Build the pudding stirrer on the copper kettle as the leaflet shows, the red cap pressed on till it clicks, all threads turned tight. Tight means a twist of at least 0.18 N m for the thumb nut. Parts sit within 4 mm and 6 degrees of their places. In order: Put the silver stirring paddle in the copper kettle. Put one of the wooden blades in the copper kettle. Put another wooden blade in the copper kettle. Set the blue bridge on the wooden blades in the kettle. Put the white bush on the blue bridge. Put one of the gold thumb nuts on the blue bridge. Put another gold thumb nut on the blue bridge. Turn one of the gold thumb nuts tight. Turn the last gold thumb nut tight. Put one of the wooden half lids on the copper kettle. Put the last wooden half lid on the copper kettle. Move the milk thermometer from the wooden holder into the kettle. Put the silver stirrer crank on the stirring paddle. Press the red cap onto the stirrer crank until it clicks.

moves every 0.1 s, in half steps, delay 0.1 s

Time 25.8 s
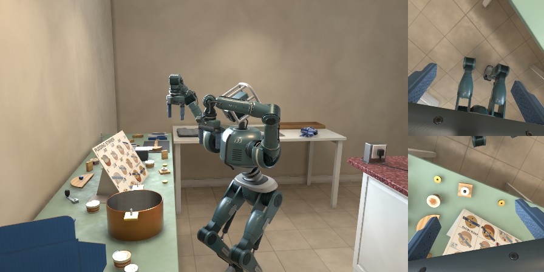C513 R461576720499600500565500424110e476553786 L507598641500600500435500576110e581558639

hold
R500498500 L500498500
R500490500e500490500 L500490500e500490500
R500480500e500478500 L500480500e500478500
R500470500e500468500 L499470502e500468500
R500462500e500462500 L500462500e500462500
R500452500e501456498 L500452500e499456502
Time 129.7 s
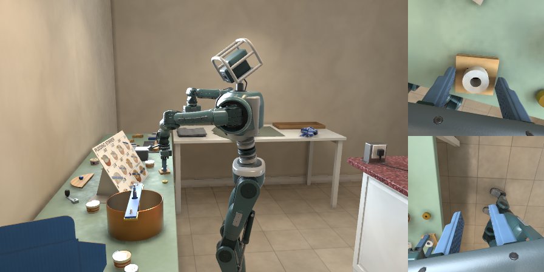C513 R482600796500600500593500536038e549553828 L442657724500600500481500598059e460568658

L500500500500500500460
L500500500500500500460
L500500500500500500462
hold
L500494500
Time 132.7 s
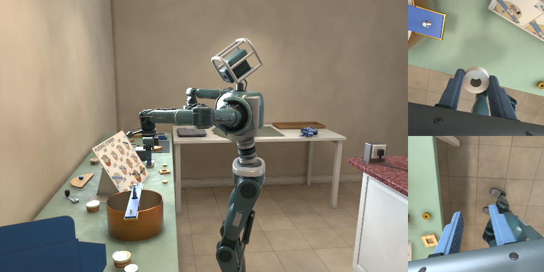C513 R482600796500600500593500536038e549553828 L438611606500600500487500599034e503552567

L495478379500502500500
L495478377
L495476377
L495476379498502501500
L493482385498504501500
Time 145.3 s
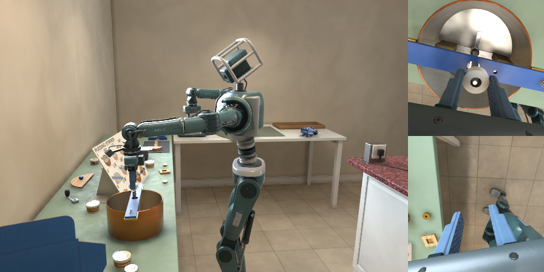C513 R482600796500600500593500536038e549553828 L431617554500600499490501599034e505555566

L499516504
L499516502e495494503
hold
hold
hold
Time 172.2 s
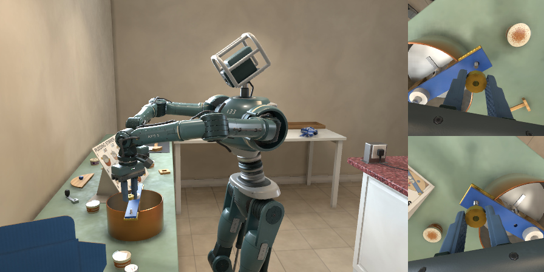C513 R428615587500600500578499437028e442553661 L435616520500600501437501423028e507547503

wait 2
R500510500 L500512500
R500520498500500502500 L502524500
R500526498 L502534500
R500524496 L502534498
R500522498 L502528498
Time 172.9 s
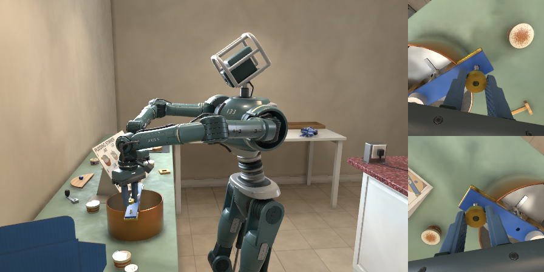C513 R428620587500600500578500437028e442555660 L436622520500600501437501423028e507550503

R500518500 L500522500
R500516502 L500518500
R500514500 L500516500
hold
R500504498 L500512500
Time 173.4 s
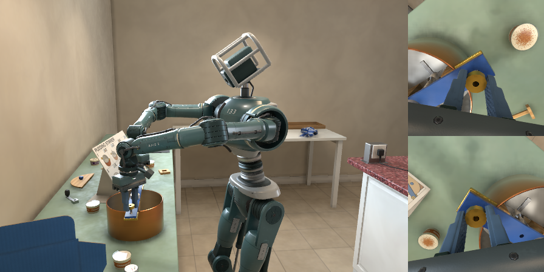C513 R428624587499600500578500437028e442557660 L436625520500600500437500423027e507552503

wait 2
L500506500
L500502500
hold
L500502498
L502502498
L502502500
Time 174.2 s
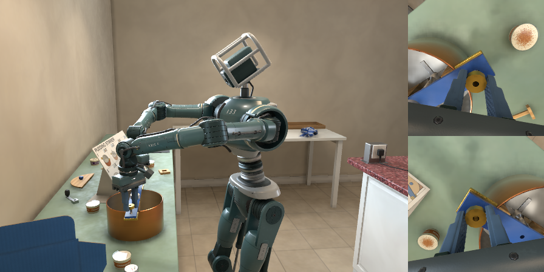C513 R428624587499600500578500437028e442557660 L436625520500600501437501423027e507552503

hold
L502502502
hold
L500502502
L498502502
L496502500
hold
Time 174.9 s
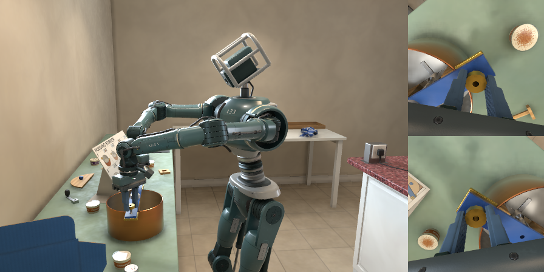C513 R428624587499600500578500437028e442557660 L436625520500600500437501423027e506552503

L498502498
L502502496
hold
L504502497
L506502501
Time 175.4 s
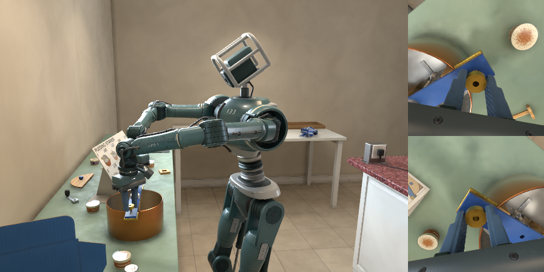C513 R428624587499600500578500437028e442557660 L435625519500600501437501423027e507552503

L504502502
L500500504
L500502504e498494504
L500504504
L500506502
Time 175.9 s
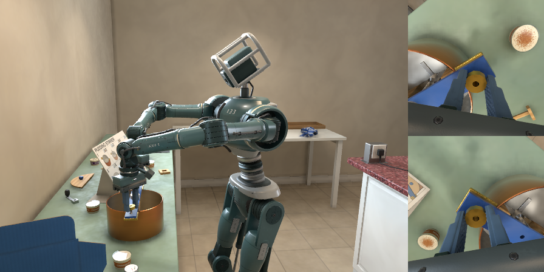C513 R428624587499600500578500437028e442557660 L436626520500600500437500422027e507551503

L498504502
hold
L498500502
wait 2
R500506500 L500504502
R500512500 L500508502
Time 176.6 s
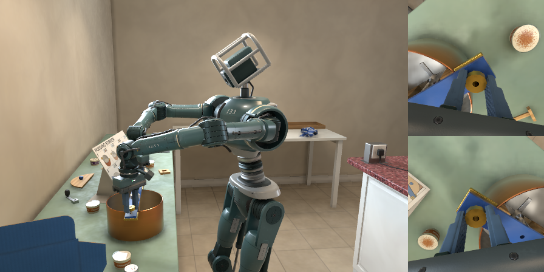C513 R428624587499600500578500437028e442557660 L436626519501600500437501423027e506552503

R500512500 L500512502
L500510502
L500506502
R500502498
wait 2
R500502498500544500500 L500504502502546500500
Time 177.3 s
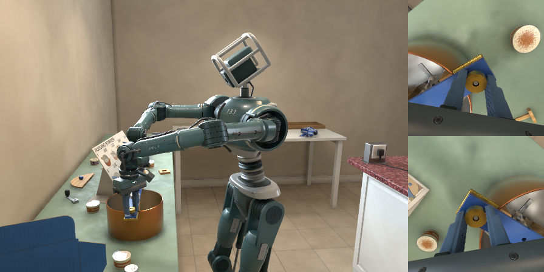C513 R428626587499600500578500437028e442558660 L436628519500600500437500422027e506552503

R500502498500588500500 L500504502502590500500
R500502498500610500500 L500504502502612500500e500510498
R500502498500612500500 L500504502502614500500
R500502498500612500500 L500504502502616500500e498506500
R500502498500610500500 L500504502502616500500
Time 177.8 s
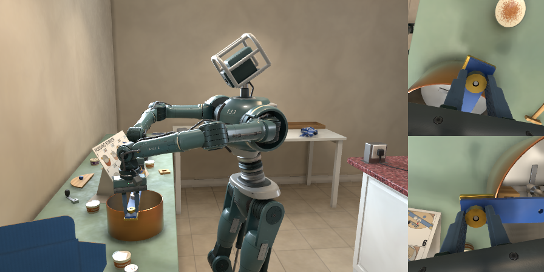C513 R428626587499600500510500401028e442558660 L436628519500600500400500491027e507554503

R500502498498610500500e500494500 L502504502502616500500
R500502498498612500500 L502504502502616498500
R500502498500612500500 L502504502502616498500e500504500
R500502498500612500500 L502504502502614498500
R500502498498612500500 L502504502502614498500
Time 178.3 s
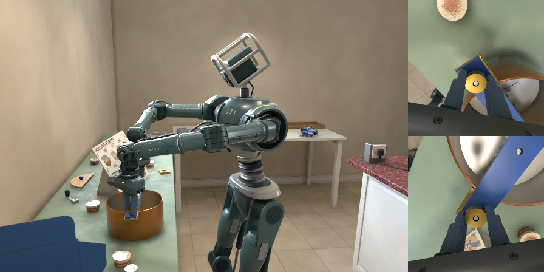C513 R428626587499600500423499436028e442556660 L436628519500600500441500580027e507556502

R500502498498612500500 L502504502502614498500
R500502498500610500500 L502504502502616498500e502502500
R500500498500610500500e501490494 L504504500502616498500
R500500498498612500500 L502504500502616498500
R500500498498612500500 L502504500502614498500
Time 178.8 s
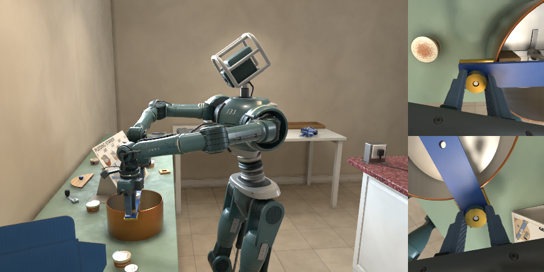C513 R428626587499600500404499529028e442555660 L436628520500600500537500593027e507557502

R500500498500610500500 L502504500502614498500
R500500498500610498500 L502504500502614498500e502502500
R500500498498610498500 L502504500502616498500
R500500498498610500500 L502504500500616498500
R500500498500610500500 L502504498500614500500e498506500
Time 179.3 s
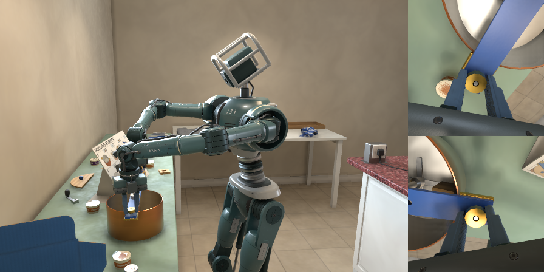C513 R428626587499600500471500596028e442554659 L436628520500600501598500517027e507558502

R500500498500610500500 L502504498502614500500
R500500498498610500500e501488494 L500504498500614500500
R500500498498610500500 L500504500500614500500
R500500498500610500500 L500504500502614500500e498504500
R500500498500610498500 L500504500502614500500
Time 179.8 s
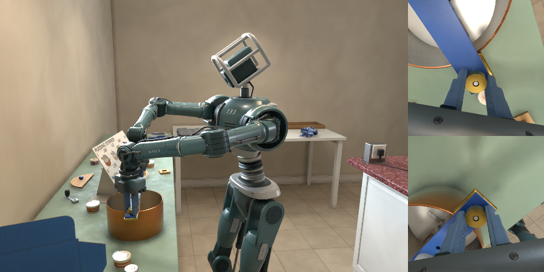C513 R429626587499600499564501577027e443552658 L436628520500600501567500426027e508559502

R498500500500610498500 L500504500502614500500
R500500500500604500500 L500504500502608500500e498500500
R500500500500568500500 L500504500502570500500
L500504500502528500500
hold
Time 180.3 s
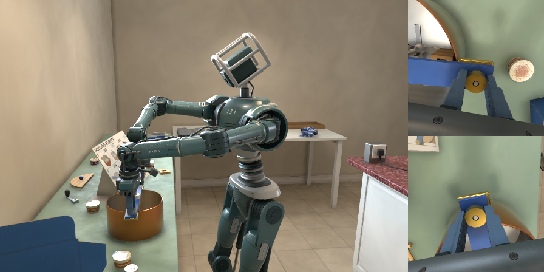C513 R428626587499600500600501509027e443550658 L436628519500600500493500400027e508559502

hold
R500500500500500500514 L500504502502500500514
hold
hold
L498498500500500500500
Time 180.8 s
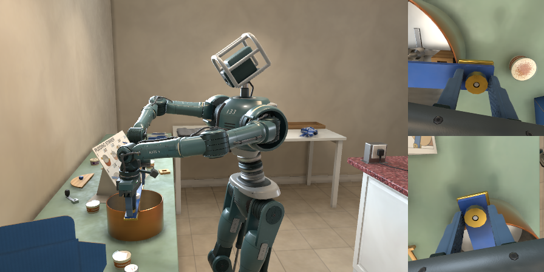C513 R429626587499600500600501509041e443550658 L436629520500600501492501400041e508560502

R500500500500492500500 L500498498500494500500
R500500500500456500500 L500500500500458500500
R500500500500418500500 L500500500500416500500
R500500500500396500500 L500500500498394498500
R500502502500392500500 L500500498498392498500e498494502
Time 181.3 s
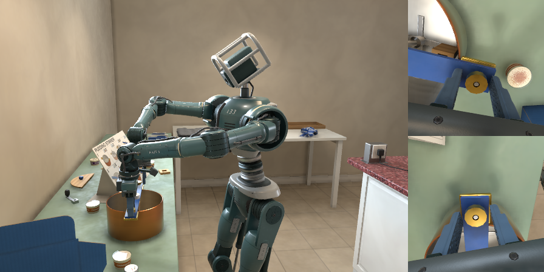C513 R428626587499600500589501546041e443552658 L436628520500600501530501405041e508560502

R500502502500390500500 L500500500500392500500
R500500500500390500500 L500500500500392500500
R500500498500390500500e500504500 L500500500500390500500e498496502
R500500498500392500500 L500500500498390498500
R500500500500392500500 L500500500498390500500
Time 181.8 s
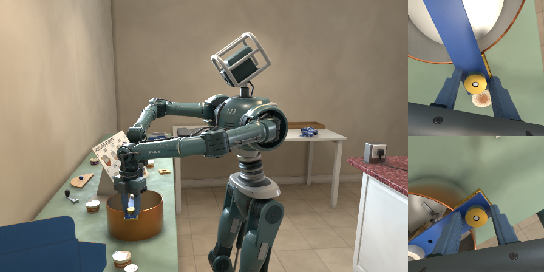C513 R428626587499600499511501599041e442553659 L436628519500600501596500472041e507559502

R500500500500390502500e500506504 L500500500500392500500e500494502
R500500500500390502500 L500500500500392500500
R500500500500390500500 L500498500500392500500
R500500500500392500500 L500498500500392498500
R500502500500392500500 L500500500500392498500e500492502
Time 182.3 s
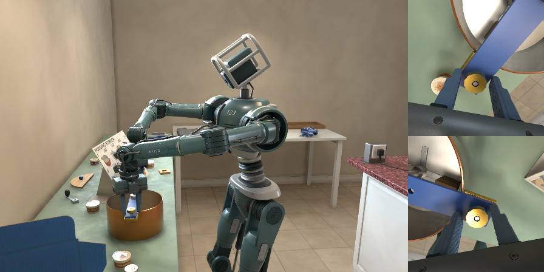C513 R428626587500600499424500565041e442555659 L436628520500600501577500563041e508558502

R500500500500390502500 L500502500500390498500
R500500500500390502500 L500500500498390500500
R500500500500390500500 L500502500498390500500
R500500500502392500500 L500500500500392500500e496494502
R500500500500392500500 L500500500500392500500
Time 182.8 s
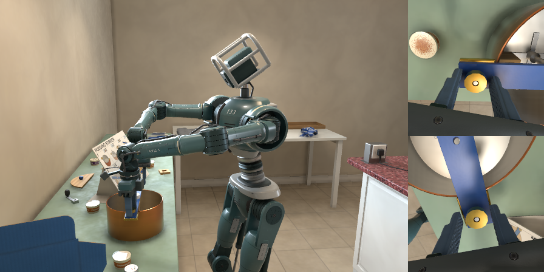C513 R428626587499600499404499473041e442556660 L436629520500600501491499600041e507557502

R500500500500390500500 L500498500500392500500
R500500500500390500500 L500500502500390498500e498492504
R500500500500392500500 L500500500500390498500
R500500500500392500500e500496498 L498500500498392500500
R500500502500392502500 L500500500498392500500
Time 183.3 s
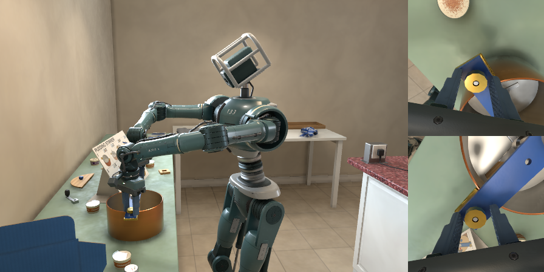C513 R428626587500600500468499405041e442557660 L436629520501600501412500548041e507555503

R500500500500390502500 L500500500500392500500
R500500500500390500500 L500500500500390500500e498492502
R500500500500390500500 L500500500500390500500
R500500500500390500500 L500500500500392500500
R500502500500392500500 L502502500500392498500e500494502
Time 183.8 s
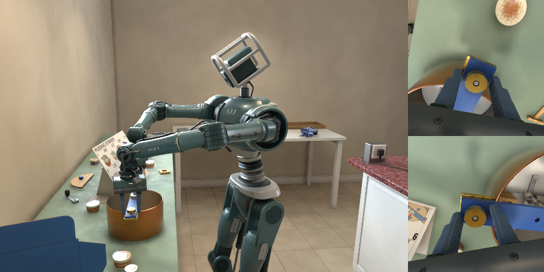C513 R428626587499600499561500421041e442558660 L436628520500600501411501455041e507554503

R500500500500398500500 L500500500500398498500
R500500500500434500500 L498498500498434500500
hold
R500500500502496502500 L500500500500496500500
R500500500
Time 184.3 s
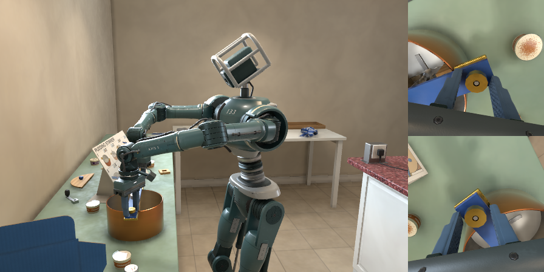C513 R428626587500600499595500467041e442559660 L436628520500600501450501413041e506553503

R500500500500500500500
hold
hold
R500500500500500500460 L500500500500500500460
hold
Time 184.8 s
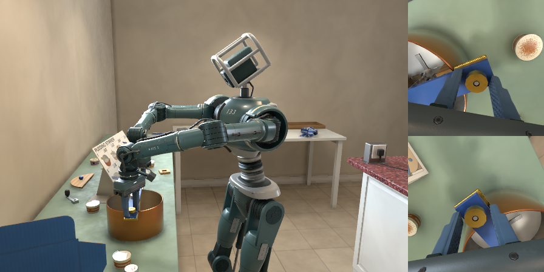C513 R428626587499600500595500468041e442558660 L436628520500600501450501413041e506553503

hold
L502500500
R500500500500508500500 L502500500500508500500
R500500500500544500500 L502500500500544500500
R500500500500584500500 L502500500500582500500e500500500
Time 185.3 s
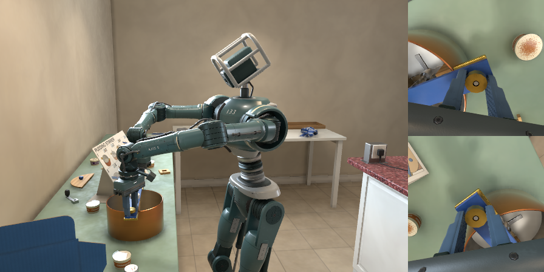C513 R428626587499600500593501463029e442558660 L436629520500600501446501416029e506553503

R502500500500604500500 L502500500500604500500
R502500500500608500500 L502500500502610500500
R502500498500608500500e500494496 L502500500502610500500
R502500498498608500500 L500500500502608502500e502500498
R502500498498608500500 L500500500502608500500
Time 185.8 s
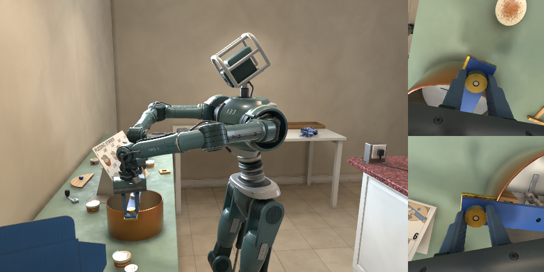C513 R428626587499600500526500404029e442557660 L436629520501600501400501492029e507555503

R502500498498610498500 L500500500500608500500
R502500498498610498500 L500500500500608502500
R502500498498610500500 L500500500502610500500e502506498
R502500498498608500500 L500500500502610500500
R502498496498608500500 L500500500502608502500
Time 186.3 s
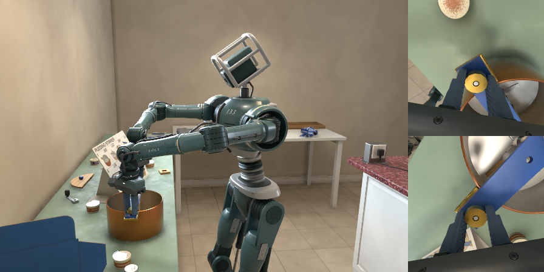C513 R428626587499600500435499424029e442557660 L436629520501600501437500578029e507556503

R502498496498610500500e500490498 L500500500502608502500e502500498
R500498496498610500500 L500500500502610500500
R500498496498610500500 L500500500502610500500
R500498496498608500500 L500500502502608500500
R500498496498608500500 L500500502502608500500e504500498
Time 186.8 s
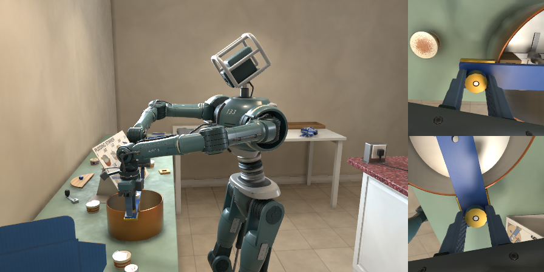C513 R428626587499600500401499512029e442556660 L436629519501600500529500596029e507558502

R500498496498610500500 L500500502502610500500
R500498496498610500500 L500500502502610500500
R500498496498608500500 L500498502502608500500
R500498496498610500500e500490498 L500498502502610500500e502502502
R498498498498610500500 L500498502502610500500
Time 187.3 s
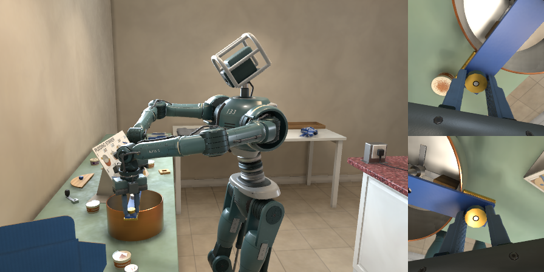C513 R429626587499600500454500589029e442554659 L436629519500600500595500530029e507559502

R498498498498610500500 L502498502502610498500
R498498498498608500500 L502498502502608498500e502502500
R498498498498608500500 L502498502502608500500
R498498498498610500500 L502498502502608500500
R498498498500610500500 L502498502502610500500e498502500
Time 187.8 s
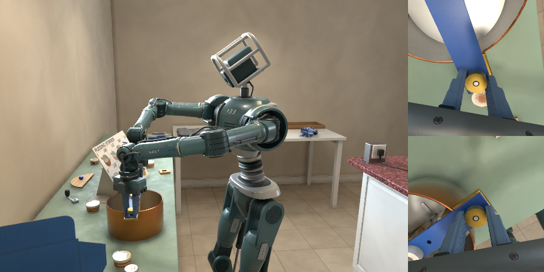C513 R429626587500600500547500588029e442553659 L436629519500600501578500438029e508560502

R498498500500610500500 L502498502502610500500
R500498500500608500500 L502498502502608500500
R500498500500602500500 L502498502502602500500e500498498
R500498500500566500500 L502498500502566500500
R500498500500528500500
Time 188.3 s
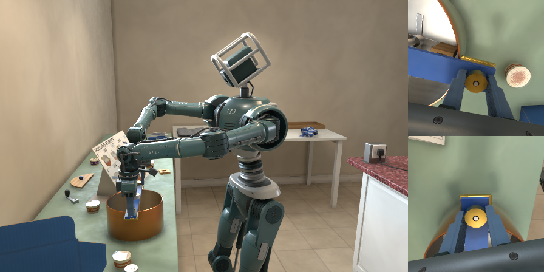C513 R428626587500600500599500515029e443552658 L436629519500600500497500400029e507559502

L502498500502504500500
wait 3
R500496500
hold
hold
R500494500500500500512 L502498500500500500512
hold
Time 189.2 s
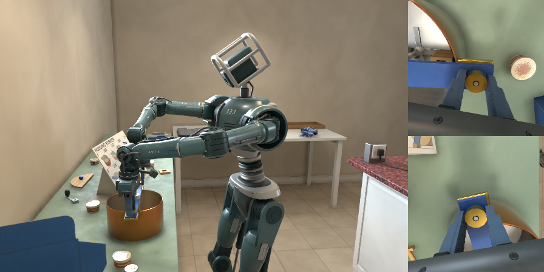C513 R428626587500600500600501509029e443551658 L436629519500600501492501400029e508559502

R502498502
hold
R500502500500476500500 L500502500502476500500
R500502500500434500500e500498498 L500500500500436500500
R502500500500404500500 L500500500500404498500
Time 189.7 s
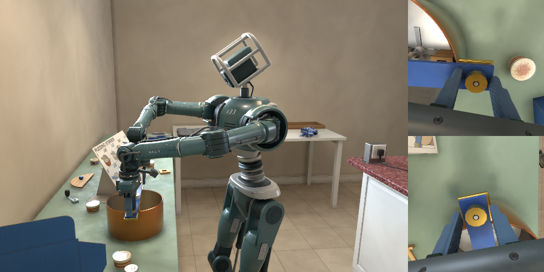C513 R428626587499600500598501521041e443551658 L436629520500600501504501400041e508560502

R502500500500392502500 L500500500500392498500
R500502500500390502500 L500500500500390500500e498498500
R500500500500392500500 L500500500498392500500
R500498500500392500500 L500500500498392500500
R500500500500390500500e500508502 L500502500500392498500e498494502
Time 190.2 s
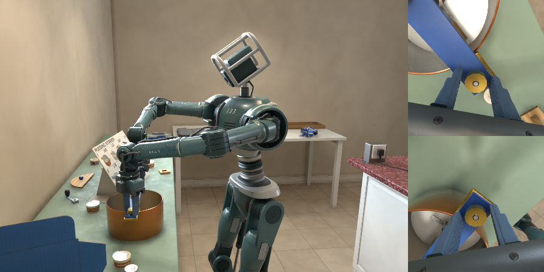C513 R429626587499600500539501592041e442553659 L436628520500600501584500445041e508560502

R500500500500390500500 L500500500500390498500
R500500498500390500500 L500498500500390500500
R500500500500390502500 L500498500498392500500
R500502500500392502500 L500500500498392500500e500492502
R500500500500392500500 L500500502500390498500
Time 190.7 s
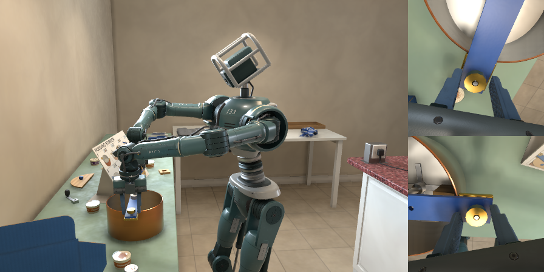C513 R429626587499600500445500584041e442555660 L436629519500600501592499539041e507558502

R500500500500390500500 L500498500500390500500
R500498500500390500500 L500500500500392500500e496496502
R500500500500392500500 L500502500500392500500
R498500500500392500500 L500500500500392498500
R500502500500390500500 L500500500500390498500e500494502
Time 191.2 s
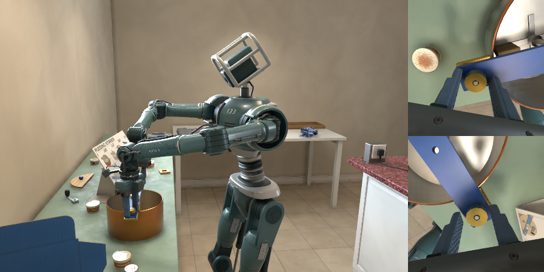C513 R429626587500600500400500502041e442556660 L436629520500600501520499598041e507557502

R500500500500390502500 L500500500500390500500
R500500500500390502500e500500500 L500500500498390500500
R500498500500392500500 L500500500498392500500
R500500500500392500500 L500500500500392498500e496494503
R500500500500392500500 L500500500500392500500
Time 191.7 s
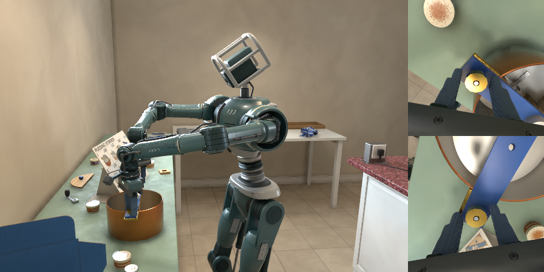C513 R429626587499600500442499418041e442557660 L436629520500600501430500571041e507556502

R500500500500390500500 L500498500500392500500
R500500500500390500500 L500500500500392500500e498492502
R500500500500392500500 L500500500500390500500
R500500500500392500500 L500500500498390500500
R500500500500390502500 L500500500500392498500e498490504
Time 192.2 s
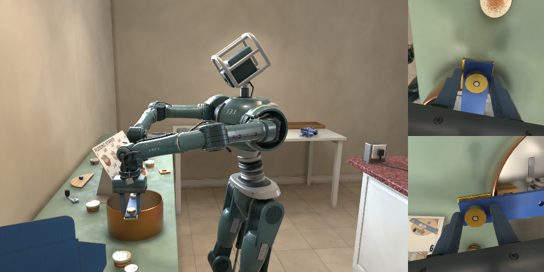C513 R429626587500600499535500406041e442558660 L436628520500600501402500482041e507554503

R500500500500390502500 L500500500500392498500
R500500500500390500500 L500498500500390500500
R500500500502414500500e500496496 L500500500498414500500
R500500500500456500500 L500500498498456500500
L500500500500488500500
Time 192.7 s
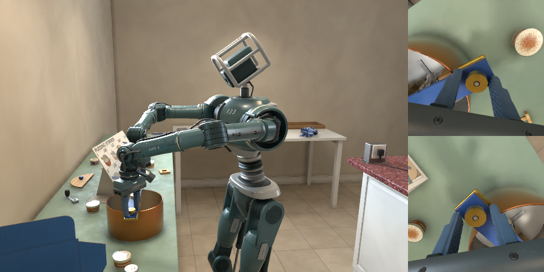C513 R429626587499600500594501466041e442558660 L436628520500600501449501414041e506552503

R500502502500500500500
hold
hold
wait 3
R500502500500500500460 L498500500500500500460
hold
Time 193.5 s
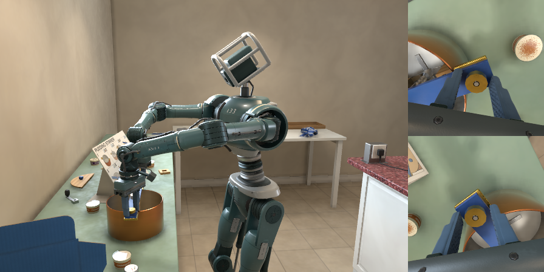C513 R429626587499600499595500468039e442558660 L436628519500600501451501413040e506553503

hold
hold
hold
hold
R500500498500522500500 L502500500500522500500
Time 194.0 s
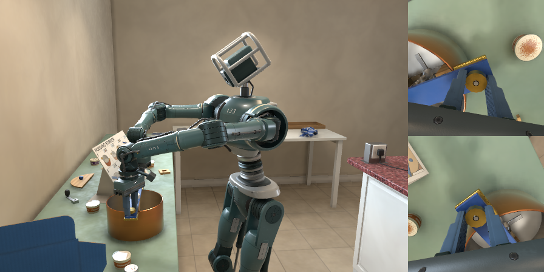C513 R428626587499600500595501468027e442558660 L436628520500600501451501413028e506553503

R500500498500564500500 L502500500500564500500
R500500498500596500500 L502500500500596500500
R500500498500608500500 L500500500502608500500e504504498
R500500498500610500500e500494496 L500500500502610500500
R500500498500610500500 L500500500500610500500
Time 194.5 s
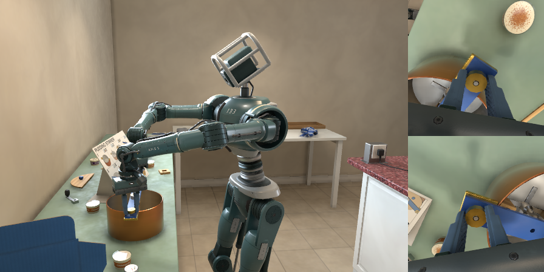C513 R428626587499600500545500411027e442558660 L436629520501600501404501473028e506554503

R500500498500610500500 L500500500500608502500
R500498498498610500500 L500500500502608502500
R500498498498608500500 L500500500502608500500e502506498
R500498498498608500500 L500500500502610500500
R500498498498610500500e500492500 L500500500500610500500e502502500
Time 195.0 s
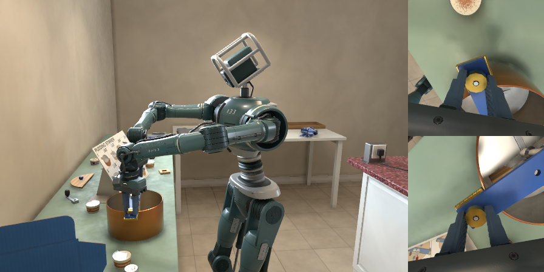C513 R428626587499600500451500413027e442557660 L436629520501600501423500564028e507556502

R500498498498610500500 L500500500502608500500
R500498498498610500500 L500500500502608502500
R500498498498608500500 L500500500502610502500e502498498
R500498498498608500500 L500500500500610500500
R500498498498610500500 L500500500500610500500
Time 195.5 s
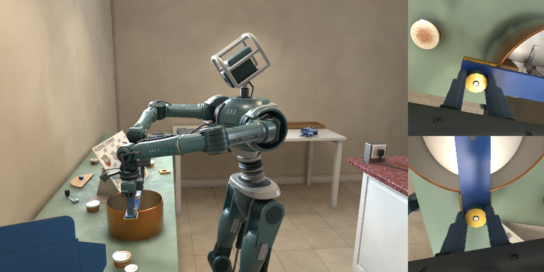C513 R428626587499600500400499491027e442556659 L436629519500600501510499600027e507557502

R500498498498610500500 L500500500502608500500
R500498498498610500500 L500500500502608500500e500504500
R500498498498608500500 L500500500502610500500
R500498498498608500500 L500500502502610500500
R500498498498610500500e500492498 L502498502502608500500e502504496
